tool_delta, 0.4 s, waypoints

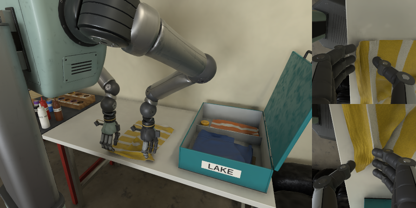R -44 607 772, -2 100 -4, 35 5 94, 31, tips 0 -25 145, 23 24 147, 0 24 146, -23 24 146. L -238 608 834, -2 100 -5, 42 5 91, 32, tips 0 25 145, 23 -24 146, 0 -24 146, -23 -24 146. Base. Camera 648, 0 41 91, 100 1 0

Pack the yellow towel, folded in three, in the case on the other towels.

R503500463499499502501t500499500i500500500m500501500r500500500 L500502464498500500501t500501500i500499500m500499500r500500500 B500500500
